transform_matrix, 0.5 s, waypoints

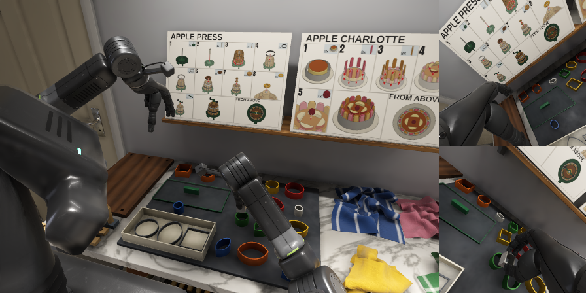R 536 -98 974, 7 0 -100, 100 1 7, 22, tips 15 27 125, 25 63 126, 6 65 125, -10 42 56, -22 42 51. L 554 152 1205, 0 0 -100, -100 0 0, 96, tips 15 12 123, 23 -106 124, 6 -106 125, -10 -40 66, -21 -39 60. Base. Camera -76 -231 1505, 83 27 -48, 30 -95 -2
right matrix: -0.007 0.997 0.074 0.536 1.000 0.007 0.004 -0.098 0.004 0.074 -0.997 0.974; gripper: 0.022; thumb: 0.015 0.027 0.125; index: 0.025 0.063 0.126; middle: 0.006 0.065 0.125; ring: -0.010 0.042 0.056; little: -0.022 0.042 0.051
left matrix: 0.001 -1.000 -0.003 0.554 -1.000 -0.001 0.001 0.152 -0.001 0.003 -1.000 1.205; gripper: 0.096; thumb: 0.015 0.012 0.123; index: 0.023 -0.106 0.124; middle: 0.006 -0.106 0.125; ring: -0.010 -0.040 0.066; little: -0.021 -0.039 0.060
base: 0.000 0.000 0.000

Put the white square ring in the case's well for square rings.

right matrix: -0.001 0.998 0.070 0.443 1.000 0.001 0.000 0.005 0.000 0.070 -0.998 0.959; gripper: 0.008; thumb: 0.017 0.045 0.120; index: 0.023 0.053 0.123; middle: 0.005 0.056 0.122
left matrix: 0.001 -1.000 -0.004 0.554 -1.000 -0.001 0.002 0.152 -0.002 0.004 -1.000 1.205; ring: -0.010 -0.041 0.066; little: -0.021 -0.039 0.059
